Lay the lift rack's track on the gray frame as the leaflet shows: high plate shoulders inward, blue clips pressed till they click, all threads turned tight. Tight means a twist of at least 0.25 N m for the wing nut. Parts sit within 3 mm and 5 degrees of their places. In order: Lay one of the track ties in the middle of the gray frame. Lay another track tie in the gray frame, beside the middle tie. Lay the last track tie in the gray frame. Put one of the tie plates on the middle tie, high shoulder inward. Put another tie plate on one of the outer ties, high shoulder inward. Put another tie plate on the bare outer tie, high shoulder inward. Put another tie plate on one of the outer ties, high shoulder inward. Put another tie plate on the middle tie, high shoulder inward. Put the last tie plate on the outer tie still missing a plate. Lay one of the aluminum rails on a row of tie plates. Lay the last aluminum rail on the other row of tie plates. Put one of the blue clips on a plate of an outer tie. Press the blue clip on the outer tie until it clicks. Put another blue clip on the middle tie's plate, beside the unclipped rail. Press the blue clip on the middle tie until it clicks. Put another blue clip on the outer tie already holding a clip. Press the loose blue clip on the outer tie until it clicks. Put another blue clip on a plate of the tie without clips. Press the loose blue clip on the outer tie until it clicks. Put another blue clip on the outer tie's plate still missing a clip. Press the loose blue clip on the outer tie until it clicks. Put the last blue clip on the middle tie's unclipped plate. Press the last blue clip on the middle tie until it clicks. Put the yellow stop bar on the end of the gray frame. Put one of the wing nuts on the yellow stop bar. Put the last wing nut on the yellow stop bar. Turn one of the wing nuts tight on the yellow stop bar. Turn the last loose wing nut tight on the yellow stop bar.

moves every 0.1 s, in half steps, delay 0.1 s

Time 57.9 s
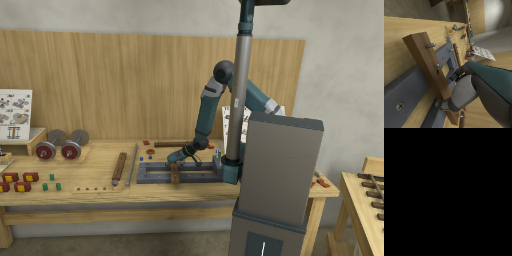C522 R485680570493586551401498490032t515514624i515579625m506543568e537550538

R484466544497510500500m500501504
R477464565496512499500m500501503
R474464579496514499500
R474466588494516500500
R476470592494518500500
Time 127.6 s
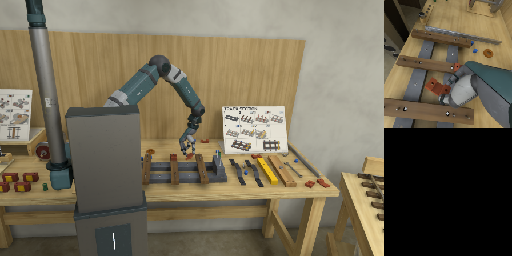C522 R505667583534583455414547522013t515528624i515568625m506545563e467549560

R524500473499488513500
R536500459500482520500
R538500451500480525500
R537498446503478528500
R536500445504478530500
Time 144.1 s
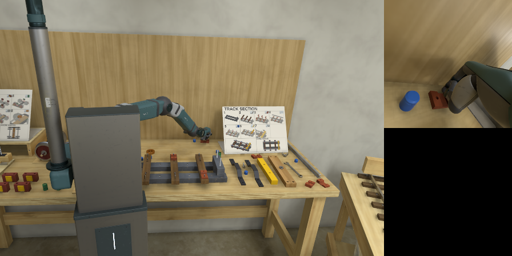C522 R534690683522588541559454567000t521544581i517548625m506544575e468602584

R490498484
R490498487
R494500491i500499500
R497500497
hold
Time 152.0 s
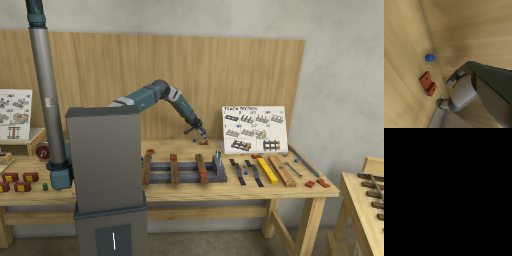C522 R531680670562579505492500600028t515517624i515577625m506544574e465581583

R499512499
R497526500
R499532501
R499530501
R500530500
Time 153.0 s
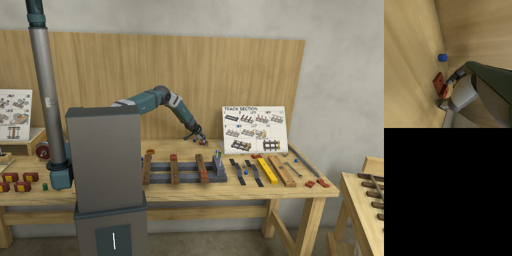C522 R531690670562579505492500600028t515517624i515577625m506544574e466589584

hold
Rt500505500i500495500
Rt500504500i500496500
Rt500503500i500496500
Rt500503500i500496500
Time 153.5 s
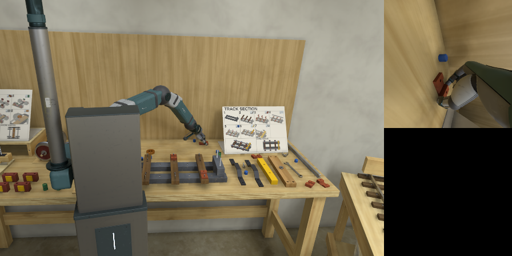C522 R531690670562579505492500600019t515523624i515571625m506544574e465589584

Rt500503500i500495500
Rt500504500i500501500
Rt501512497i502488497m500500499
Rt502526492i504474491m500500497
Rt504535485i506463483
Rm500500497
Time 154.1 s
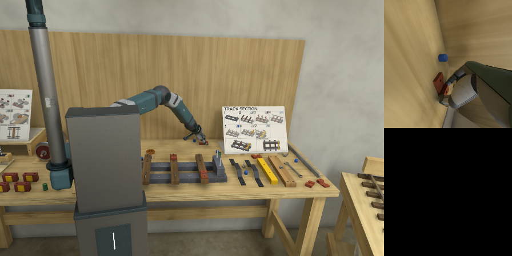C522 R531690670561579505492500600014t516527624i516568625m506544573e465589584

R500498500t504536485i506464484m500500497
R500486500i506464483m500500497
R497474497m500500497
R482466484
R463466469500498500500m500500497
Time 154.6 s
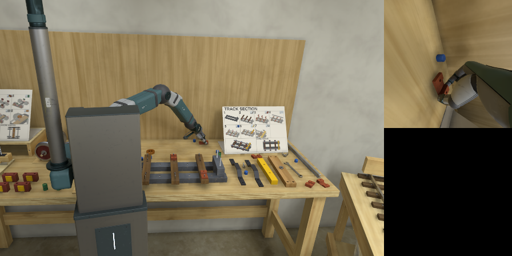C522 R530688670562579505492500600013t516527624i515567625m506544568e465587584

R449462455
R439460442500498500500m500500497
R434458436499498501500
R432456435499496501500
R434456433m500501498
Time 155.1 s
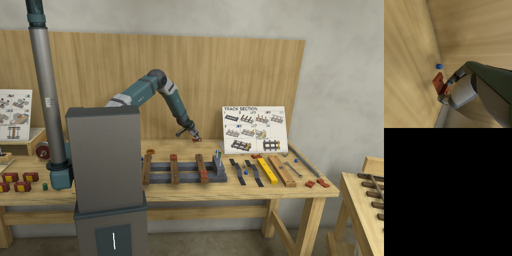C522 R517678658561579507490500599013t516527624i515567625m506544564e460566579

R435458432499498501500
R439460436499498501500
R445464442499498501500
R456472453499498501500
R469480466
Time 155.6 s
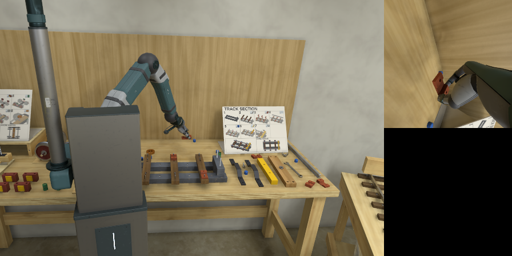C522 R501667641561579508487500599014t516527624i515567625m506545562e452548570

R485488482
hold
hold
hold
B500500502
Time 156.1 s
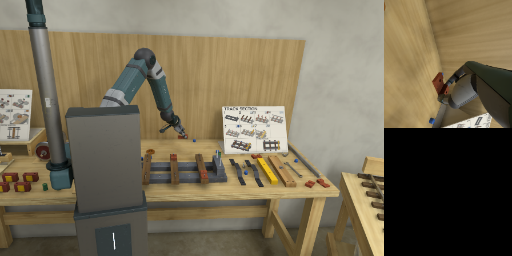C522 R496665637560579508487500599014t516527624i515567625m506545562e449543567

B498500508
B496500518
B494500528
R499498499 B492500537
R497500500 B490500546
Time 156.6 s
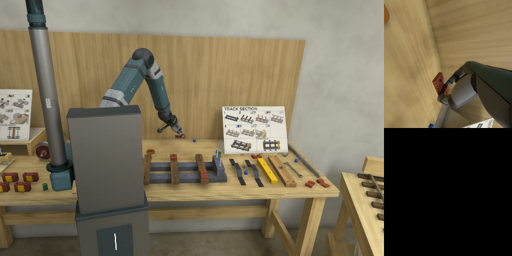C522 R490665639560579511482500598014t516527624i515567625m506545562e447543567

B489499553
B488499560
R497498500 B486499566
R497498500500498500500 B485499572
B484499577
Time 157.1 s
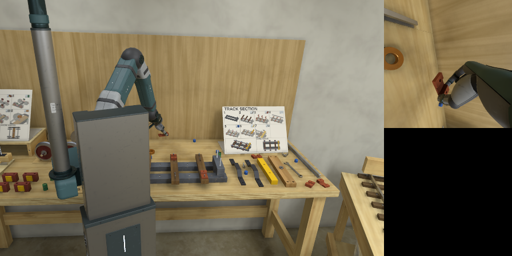C522 R462665644556579523462500593014t516527624i515567625m506545562e434543565

B484499580
B483499582
R500500500 B483498583
B483498583
B484498581
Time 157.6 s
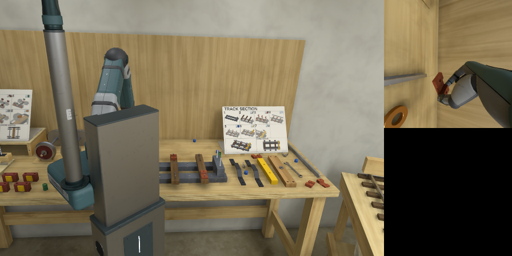C522 R422665642547579539436500577014t516527624i515567625m506545562e418543558

B484498578
B485499575
B486499570
B487499565
B488499559
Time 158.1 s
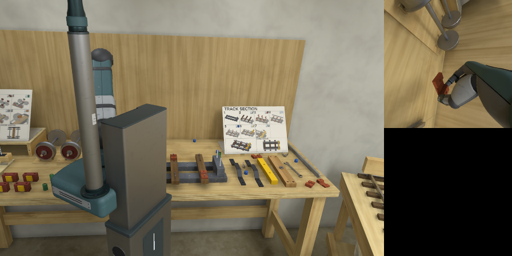C522 R386665628534579550417500556014t516527624i515567625m506545562e406543547

B490499551
R501498501 B491499543
R501500501500500500500 B493499534
B495499525
Rt502536484 B498499515
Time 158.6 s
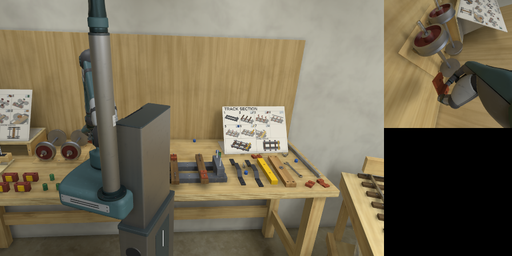C522 R366665615525579556409500541014t516527624i515567625m506545562e400543539

R500500500 B499499507
B496499504
B488499506
B480499507
B473499505
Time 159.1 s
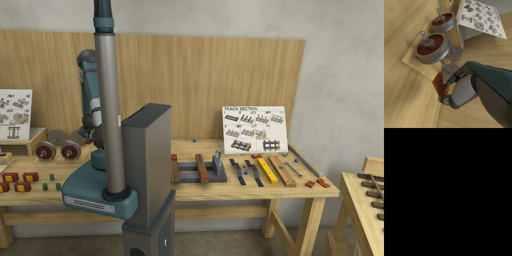C522 R363665611523579556407501537014t514527624i515567625m506545562e400544536

B466499504
B459500507
Rt505535485 B452500509
B446500513
R500498500 B441500516
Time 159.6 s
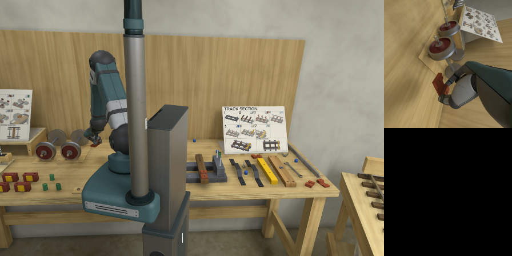C522 R376665603520579558406500533014t514527624i515567625m506545562e416543530

B438500518
B434499520
B430499523
B427499523
B426499524
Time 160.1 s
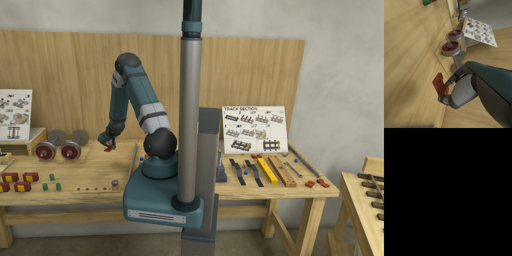C522 R399665590516579559403501525014t515527624i515567625m506545562e445543520

B426499525
R499500499 B426499525
B427499525
B429499526
B431499526
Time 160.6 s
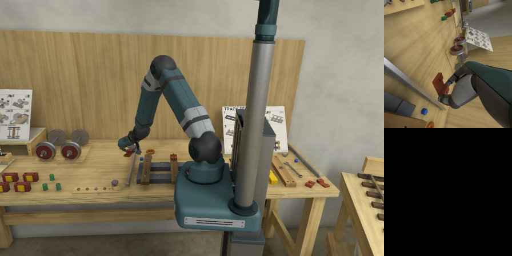C522 R427665578510579560401500516014t515527624i515567625m506545562e479543512

B434499524
B439499522
B444499521
B449499519
R499500501 B454500516
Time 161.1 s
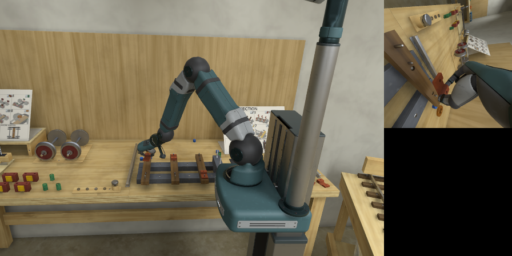C522 R452665568505579561400500508014t515527624i515567625m506545562e509543508

Rt505536484i506464484 B461500513
B468500513
R499500499500500500500 B475500511
R499500499 B483500507
B490500504
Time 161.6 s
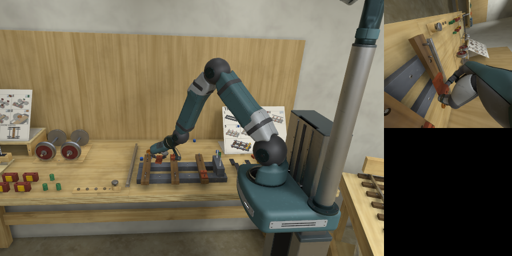C522 R467665564502579561400500503013t515528624i516568625m506545562e527544506

hold
hold
hold
hold
hold
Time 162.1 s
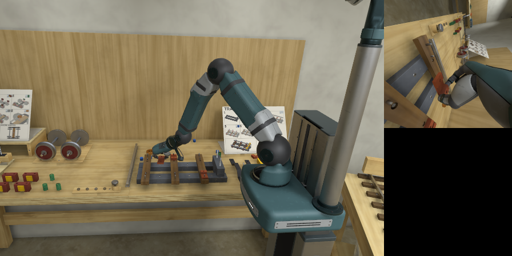C522 R468665564502579561400500503013t515528624i516568625m506545562e529544506

R485502484500496500500
R466508469497492500500
R451512456497490500500
R444512446497488500500
R444510443496488501500
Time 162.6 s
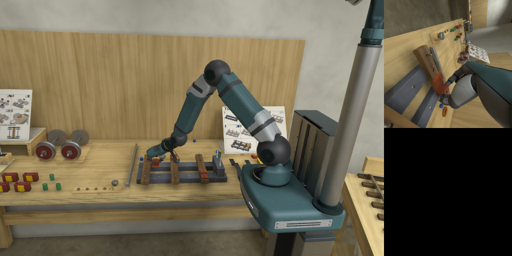C522 R461667557498580560400500497013t515528624i516568625m506545562e526545504

R449510446496490501500
R462514459497492500500
R476516470499494499500
R487508484
R496502493
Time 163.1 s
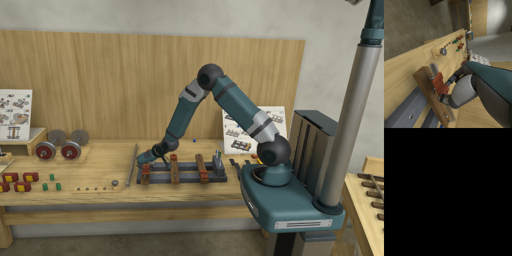C522 R451670546494582558401500489013t515528624i516568625m506545562e520548500

R500500497499500501500
hold
hold
R500504500500502503500
R500510503500504506500
R500510503
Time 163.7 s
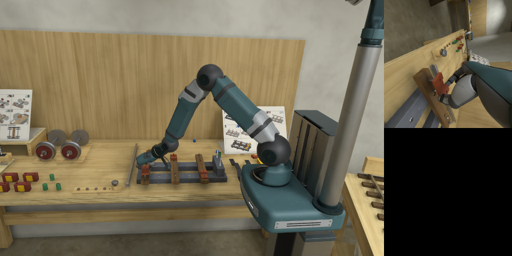C522 R451671546493582557401499489013t515528624i516568625m506545562e519549500

hold
R500504500
R500510500t506535484
R500514500
R501514499
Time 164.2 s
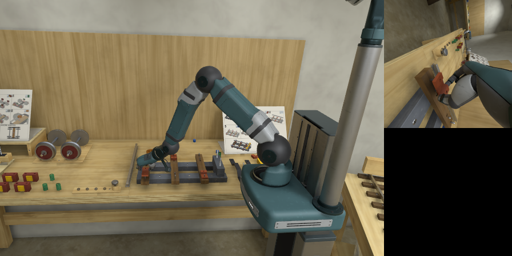C522 R451673546492582557400497491013t516528624i516568625m506545562e518551501

R500514497
R499514499
R500514500
R500512500
R501508499
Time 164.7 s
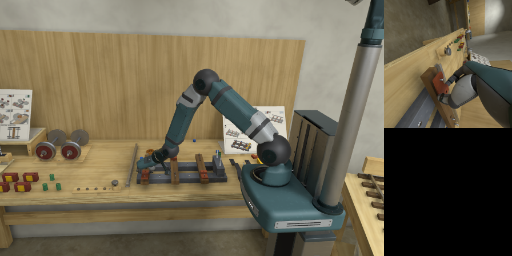C522 R451677546492582557400497490013t517528624i516568625m506545562e516553502

Rt503535485
hold
hold
Rt502518495i503480494
Rt501500500i500499500
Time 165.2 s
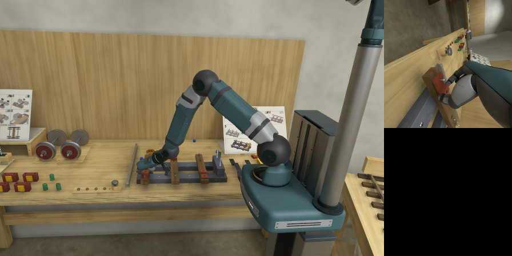C522 R451678546492582557400497490013t516528624i516568625m506545562e516554502

Rt500498500i500502500
Rt501496500i500504500
Rt500490500i500508500m500499503
Rt500490500i500508499m500499507
Rt499494500i499503499m500498507
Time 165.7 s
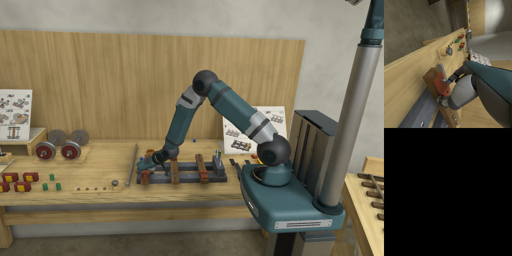C522 R451678546492582557400497491024t516521624i516575626m506544564e516554502

Rt499499500m500499507
Ri500498500m500500505
hold
Rm500501502
hold
R500494500
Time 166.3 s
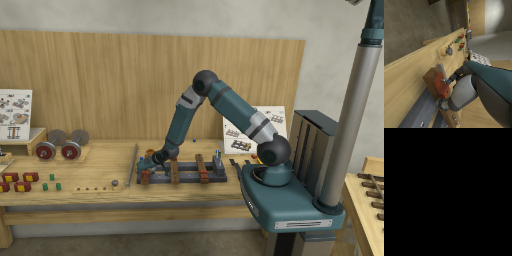C522 R451678546492582557400497491027t515518624i515576625m506544574e516554502

R501482501499502501500
R507474507497504503500t500499500i500501500
R514478514496510504500
R518484521493512504500
R520488523491514506500
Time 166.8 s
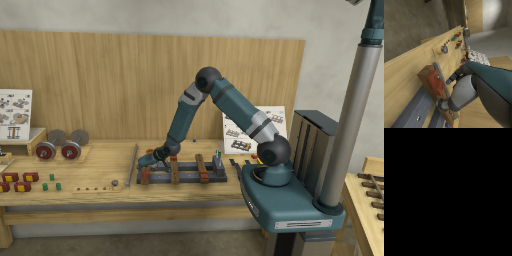C522 R453674548493583555400495495028t515517624i515576625m506544574e518551502

R525490526490518507500
R532488530489520508500
R539486537487524510500
R547484541487528513500
R549484544486530514500
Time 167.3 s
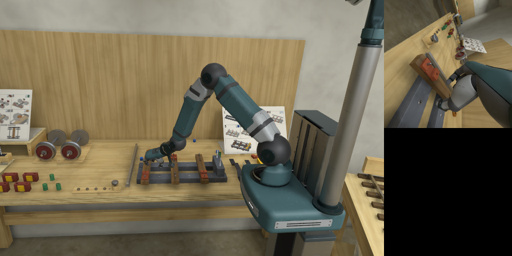C522 R461671555496588548402488515028t515517624i515577625m506544574e523548505

R551484543484532515500
R552484541484532515500
R554484540486530514500
R555484538486530514500
R556484537487530516500
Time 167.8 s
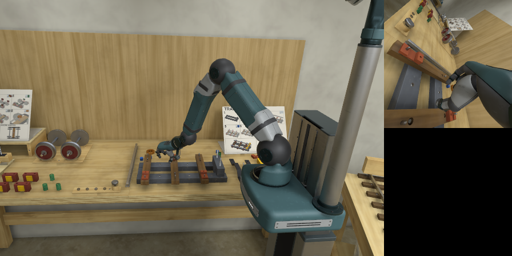C522 R474666565496593536412479543028t515517624i515577625m506544574e531544509

R556484537487530516500
R555484536486532517500
R558484533487532518500
R559484531489530517500
R559484529489530517500
